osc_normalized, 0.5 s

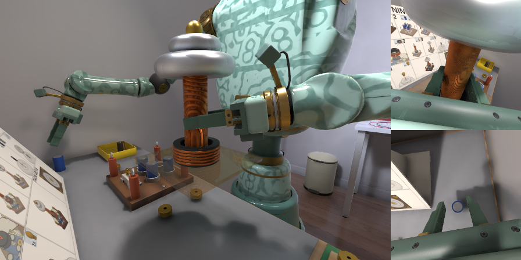R 617 -393 886, 49 8 -87, 16 -99 0, 43. L 392 82 987, 57 -81 -17, -82 -57 -1, 42. Base. Camera 589 339 1046, -59 -77 -23, -79 61 -2

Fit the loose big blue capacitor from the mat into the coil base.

[-0.006, 0.002, -0.082, 0.000, 0.000, 0.000, 0.23, 0.000, 0.000, 0.000, 0.000, 0.000, 0.000, 0.42, 0.000, 0.000, 0.000]
